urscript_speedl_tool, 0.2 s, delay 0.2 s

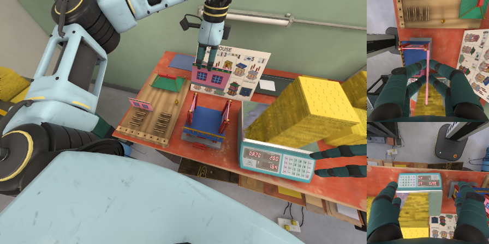R 360 274 39, 0 100 0, -98 0 22, 112, tips 19 -66 131, 19 66 131, -19 66 131, -19 -66 131. L 77 275 390, -2 100 -3, 28 3 96, 0, tips 19 7 130, 19 -7 131, -19 -8 130, -19 6 130. Base. Head 25 60. Camera 1470, 0 87 50, 100 0 0

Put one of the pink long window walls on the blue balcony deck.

speedl(in_tool([0.000, 0.000, 0.000, 0.00, 0.00, 0.00]), a=5) # right
rq_move(0) # right
set_thumb([0.000, 0.000, 0.000]) # right
set_index([0.000, 0.000, 0.000]) # right
set_middle([0.000, 0.000, 0.000]) # right
set_ring([0.000, 0.000, 0.000]) # right
speedl(in_tool([-0.015, -0.002, 0.058, 0.00, 0.00, 0.00]), a=5) # left
rq_move(255) # left
set_thumb([0.000, 0.000, 0.000]) # left
set_index([0.000, 0.000, 0.000]) # left
set_middle([0.000, 0.000, 0.000]) # left
set_ring([0.000, 0.000, 0.000]) # left
set_base([0.000, 0.000, 0.00])
set_head([0.00, 0.00])
